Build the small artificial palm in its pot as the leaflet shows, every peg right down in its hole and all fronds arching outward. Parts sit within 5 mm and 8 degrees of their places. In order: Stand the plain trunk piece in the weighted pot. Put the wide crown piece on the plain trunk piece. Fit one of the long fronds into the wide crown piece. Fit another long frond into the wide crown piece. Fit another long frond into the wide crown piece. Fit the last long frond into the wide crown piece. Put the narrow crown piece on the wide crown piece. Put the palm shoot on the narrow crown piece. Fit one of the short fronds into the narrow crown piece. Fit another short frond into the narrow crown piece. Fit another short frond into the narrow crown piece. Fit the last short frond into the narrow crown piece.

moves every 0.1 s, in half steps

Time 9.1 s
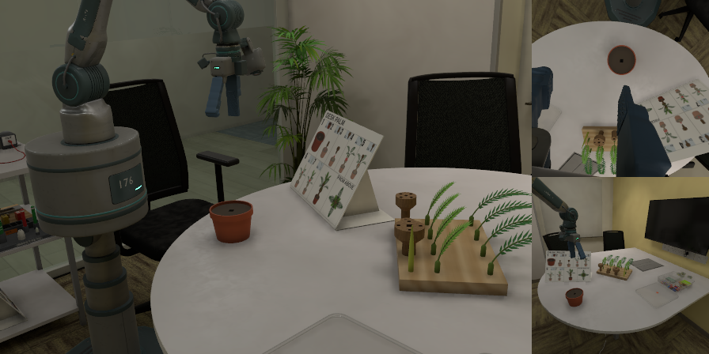C519 R477577611500600501546499589090e402463642

R498498501
R498502501
R498512501e503516498
R497526499e502534499
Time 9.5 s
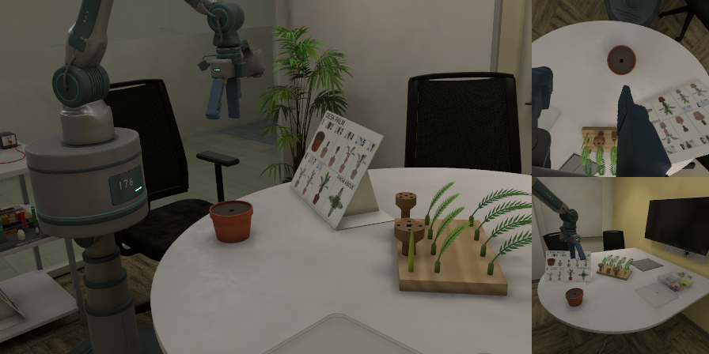C519 R477580611500600501546499589090e402464642

R497540499e503546498
R498550501e507548496
R498552501e508546497
R498544501e505544497
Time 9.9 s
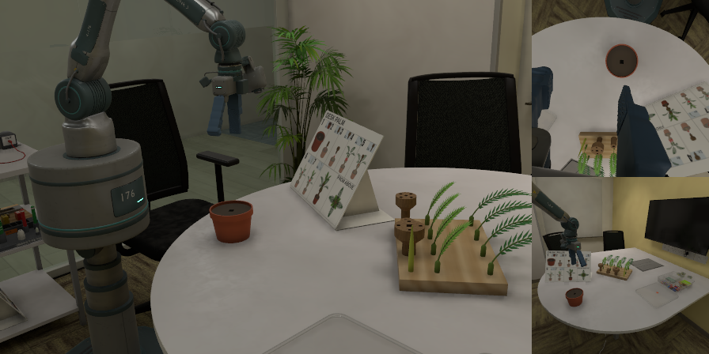C519 R477590611500600501546499589090e403474642

R497538502e502542499
R497536502e502542499
R498538501e503542498
R499538498e503542498
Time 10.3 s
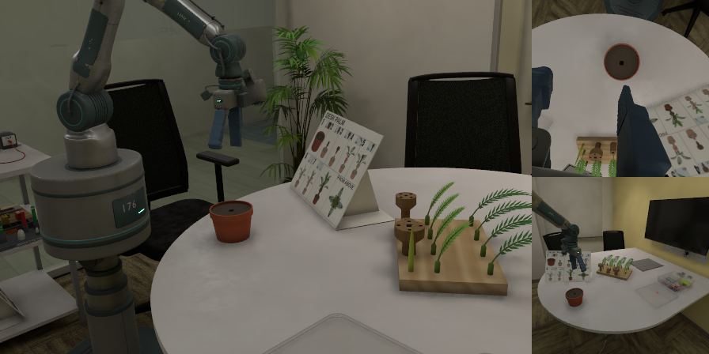C519 R477598611500600501546499589090e403483642

R497538499e503542498
R498536501e502542499
R498530501e498542501
R498516501e498532501
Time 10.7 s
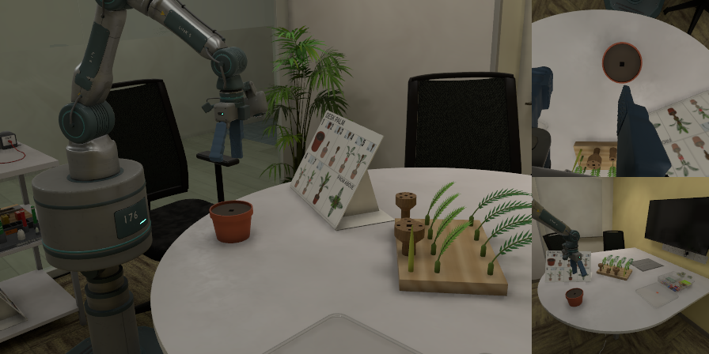C519 R477607611500600501546499589090e402492642

hold
hold
hold
hold
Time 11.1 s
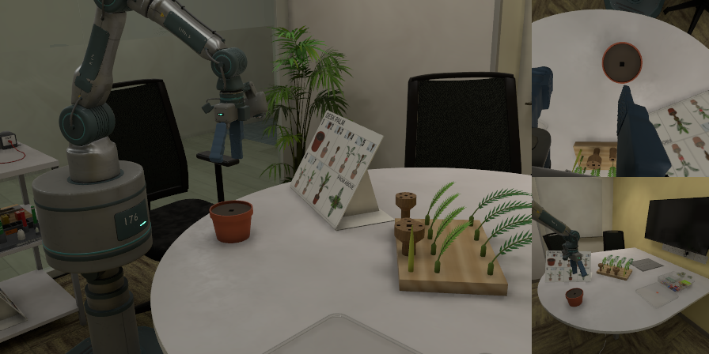C519 R477607611500600501546499589090e402493642

hold
B503500500
B515500500
B530500499
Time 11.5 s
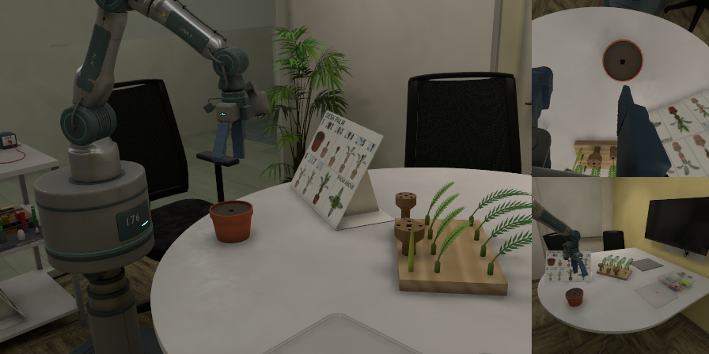C519 R480607610500600500546499589090e404493641

B543500499
B547500499
B544500500
B533500500
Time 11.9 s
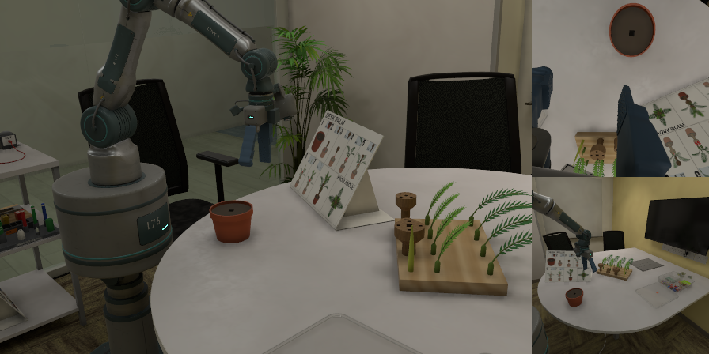C519 R498608600500600501546499589090e421493632

B516500500
hold
hold
hold
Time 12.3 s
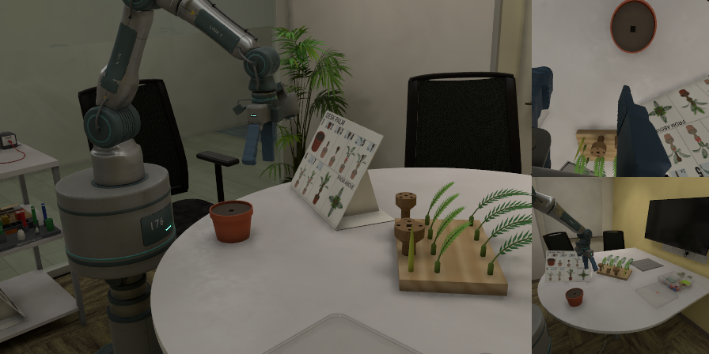C519 R499607600500600501546499589090e424493631

hold
R517504497499498498500
R534510493497496495500
R554514488495490489500
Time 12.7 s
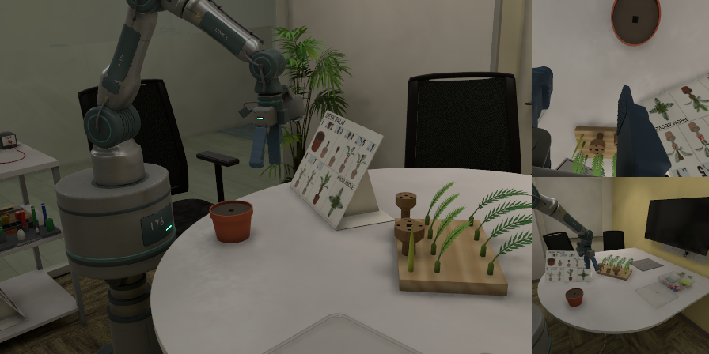C519 R505609599502600499544500590090e427494630

R569514483491484482500
R576508481490480476500
R574500480489478474500
R573494478490478473500
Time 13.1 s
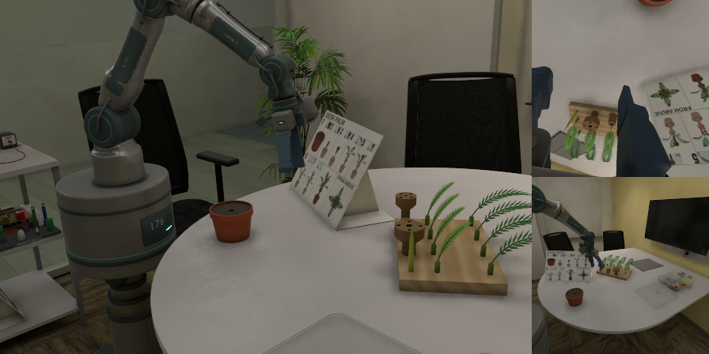C519 R521611594519598494530500595090e432497628

R575488477492476472460
R575486477492476472500
R575484477494478471500
R572482476496478472500
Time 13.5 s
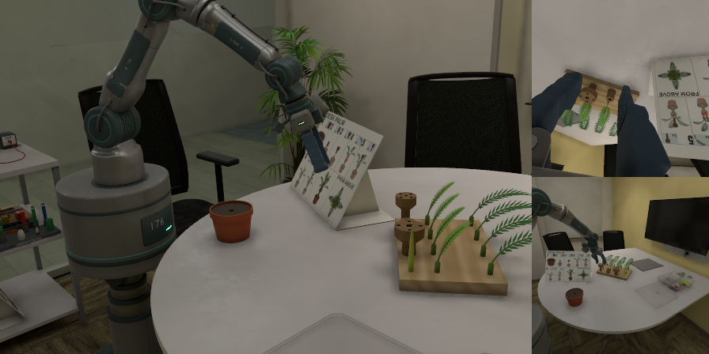C519 R536609590536593495515500599058e436500626

R572480476496478472500
R572480479496478472500
R570484480498478471500
R569488478499482475500
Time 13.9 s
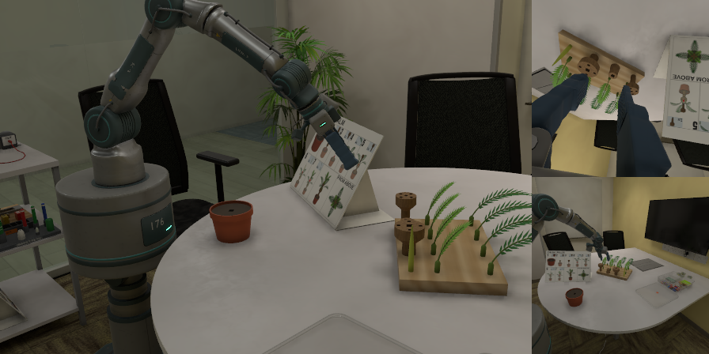C519 R552606586554584501499500600050e441505621

R562496483500488481500
R543516494501494490500
R525538503
R527560509501498497500
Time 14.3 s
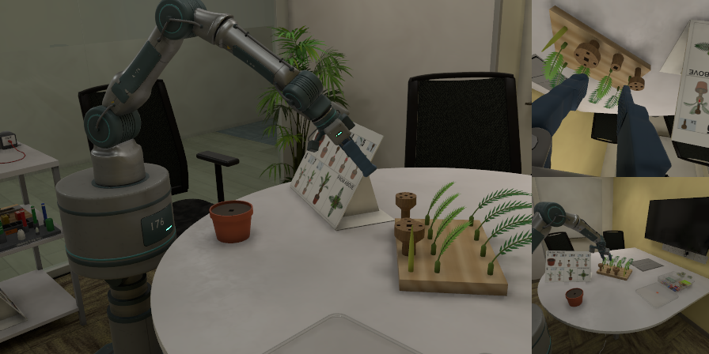C519 R563611584561579505493500600050e447511617

R540578511
R555586508499500498500
R563582506
R559574504
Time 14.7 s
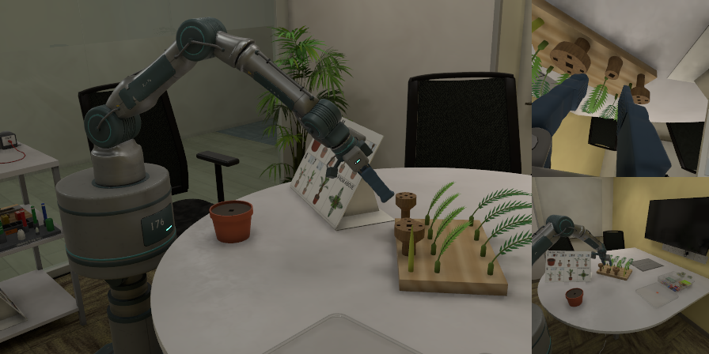C519 R575630586561579505492500600050e459525615

R552566503
R543552504
R534540502
R522524501
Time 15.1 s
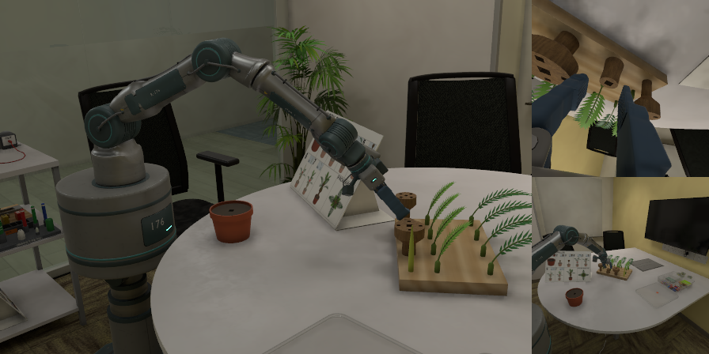C519 R584642586561579505492500600050e468539614

R510514501
R503504501
hold
hold
hold
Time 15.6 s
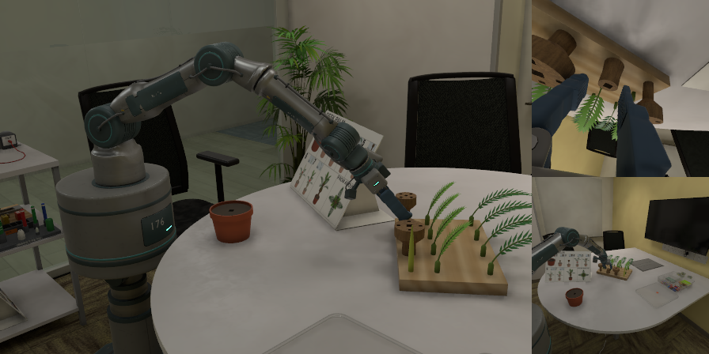C519 R585643587561579504493500600050e469541613

hold
hold
R496494500
R496492500
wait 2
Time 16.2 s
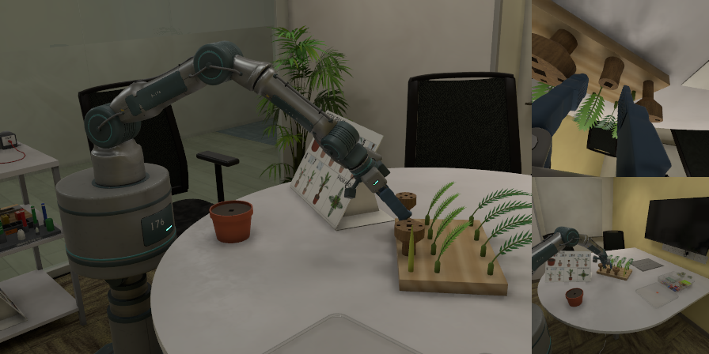C519 R585642586561579504493500600050e469541613

hold
R501508502502502499500
R507516503
R515526502
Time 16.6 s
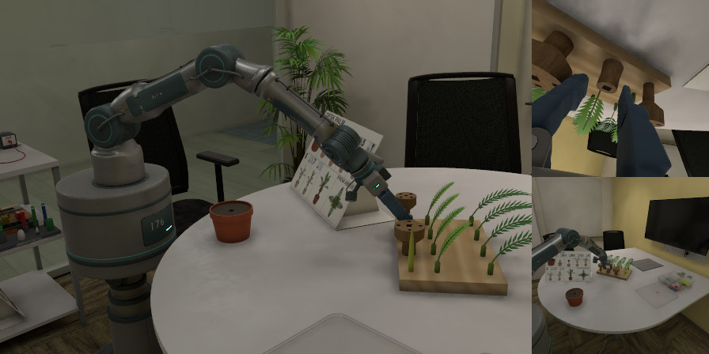C519 R586645587561579504493499600050e470543613

R522526498
R520526497
R512516497
R505506497
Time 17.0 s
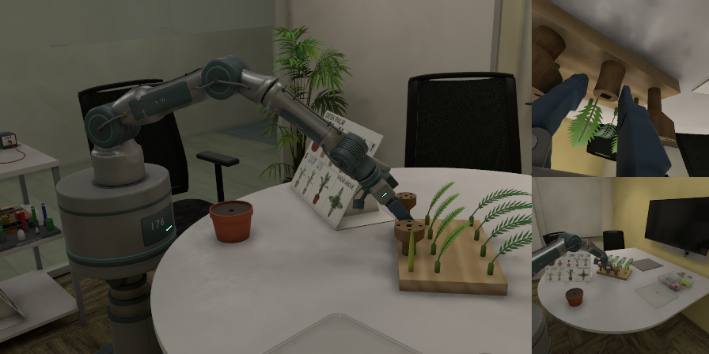C519 R590651586561579505493499600050e473550613

R500502496502500499460
R500498496502500499460
R500496496500500500460
R497496499500500500460
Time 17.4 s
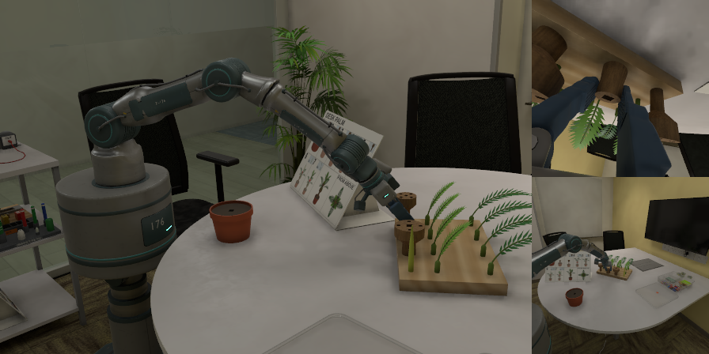C519 R591651586561579505493499600035e473552612

R497498499500500500465
hold
hold
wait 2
R491498496500502500500
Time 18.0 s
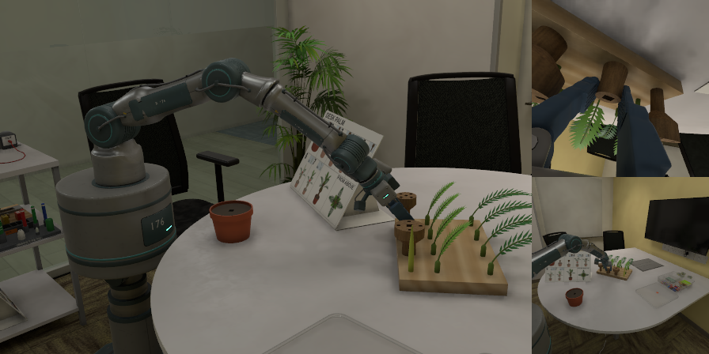C519 R591651585561579505493499600034e473552612

R481498493
R467498485500502500500
R456498478
R441498473500500500500
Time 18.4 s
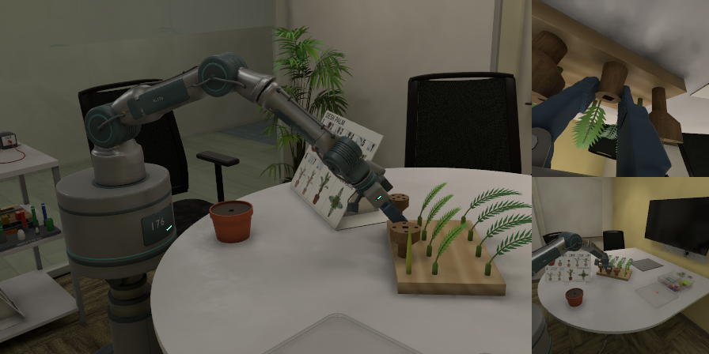C519 R585651582562578505493498600034e471548611

R429498469498498501500
R423498470499498503500
R423498475499498503500
R423498482500500500500
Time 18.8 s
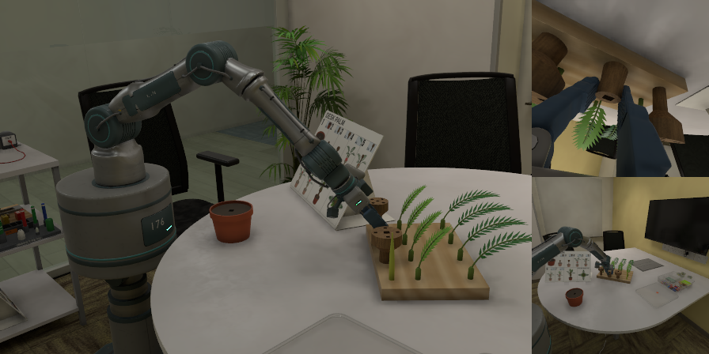C519 R570651577561579508489499599034e465540606

R422498485
R422498488
R422498492
R422498496501506502500
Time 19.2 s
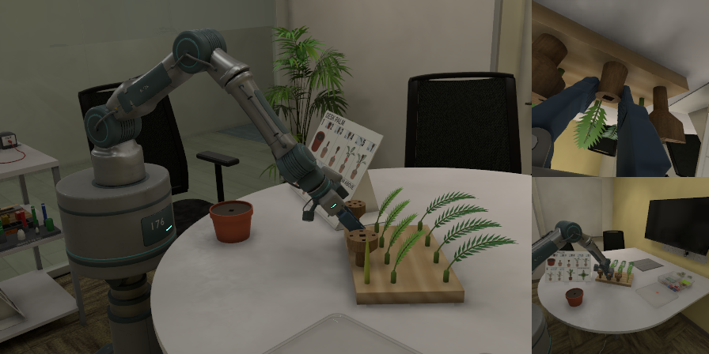C519 R555651574562578507490499599034e458531603

R422498499498508501500
R423498505498508501500
R425498509501510502500
R426498513501510502500
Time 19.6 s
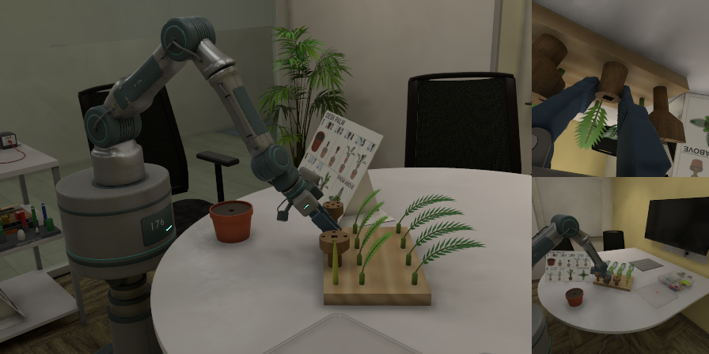C519 R539651575562579504495499600034e452524603

R428498517500512500500
R430498520500514500500
R431498522500514500500
R443498522501512502500
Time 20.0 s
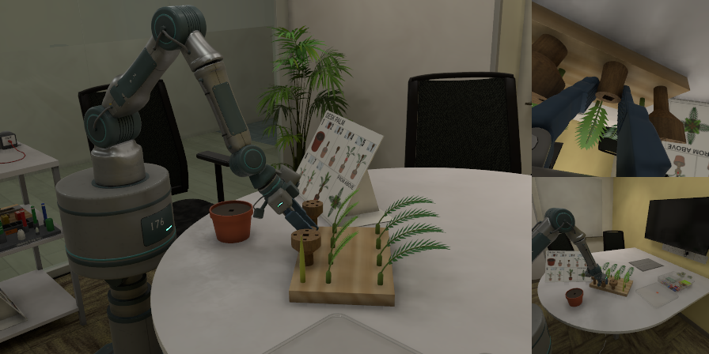C519 R525651579562579499503499600034e447517605

R455498519500510500500
R469498515500508500500
R480498510
R492498505500500500500
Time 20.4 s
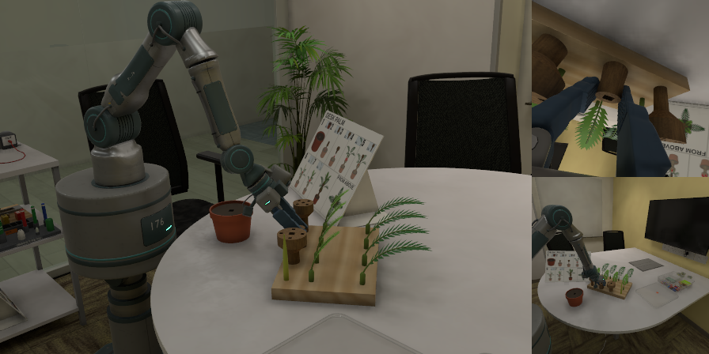C519 R519651581562579497507499600034e444514607

R498498504500496500500
R498498501500496500500
hold
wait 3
R499498503
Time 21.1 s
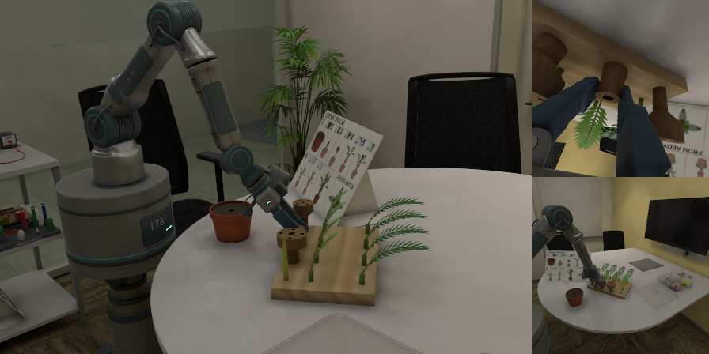C519 R519651581562579498504499600034e444514606

R502498503
hold
hold
R501480502
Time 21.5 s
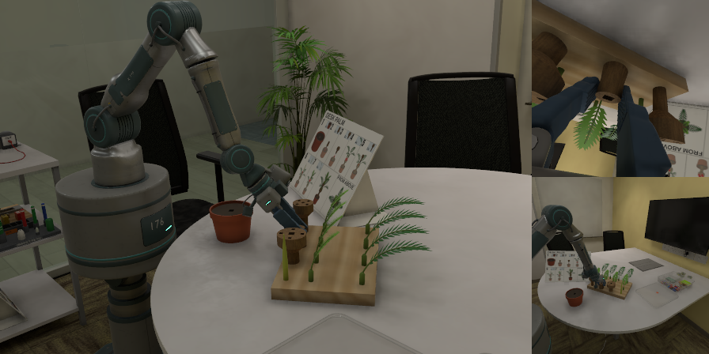C519 R519651581561579498504499600034e444514606

R501462502
R499442503
R496434505500496500500
R483424518500480500500
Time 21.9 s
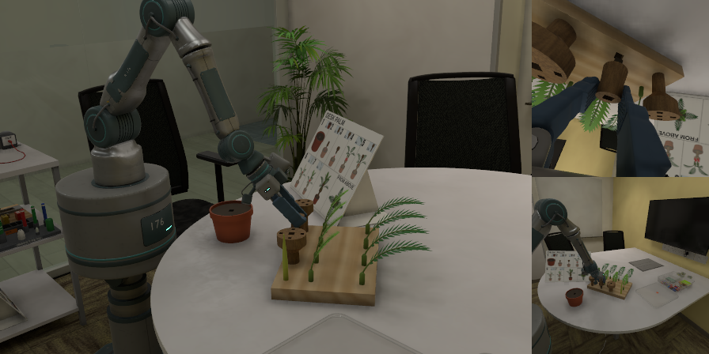C519 R519641582561579499503499600034e439508610

R465420531500460500500
R446430545500444500500
R433444556501434502500
R428458562501430502500
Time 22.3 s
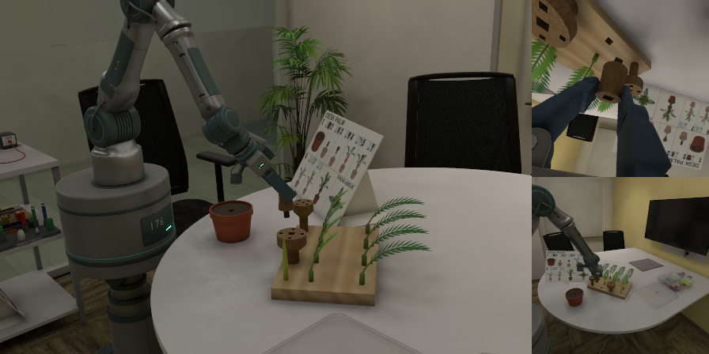C519 R511627589560579517472500596034e426499613

R421466563501428502500
R418472565501428502500
R418476565501428502500
R416484566501428502500
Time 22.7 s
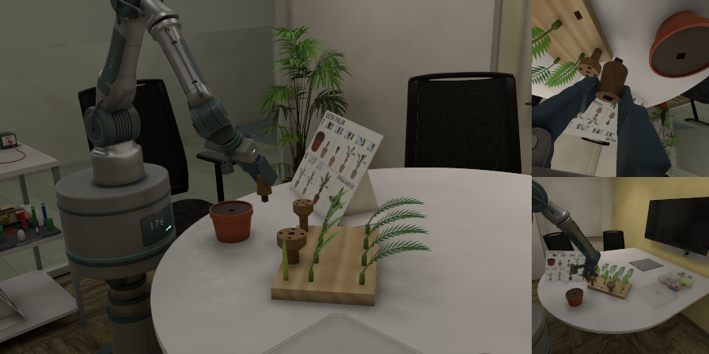C519 R493620604540579547423500564034e421496614

R416490566501428502500
R415498564501428502500
R420506561501434502500
R431518552501450502500
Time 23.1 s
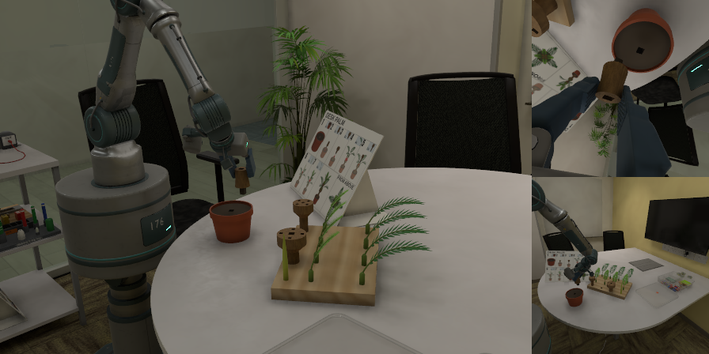C519 R475619616512579560402500519034e420495617

R445528541501466502500
R466534526501482502500
R487532510
R498522504500498500500
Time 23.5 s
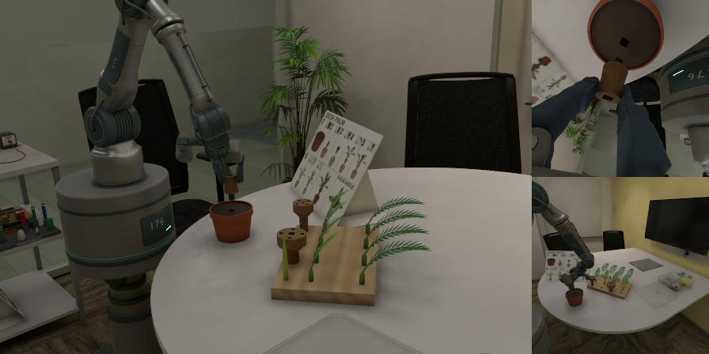C519 R467626622501579562400499503034e424497615

R499510503
R498502501
hold
R498498501
hold
R498498501
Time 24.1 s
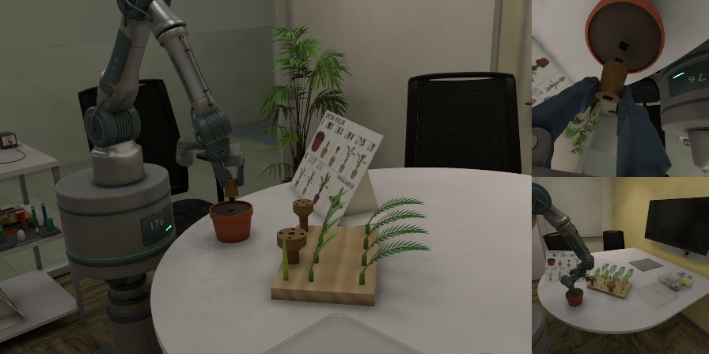C519 R467628622501579562400499502034e425498615

R496502490500502500500
R495508480
R495510477
R497510483
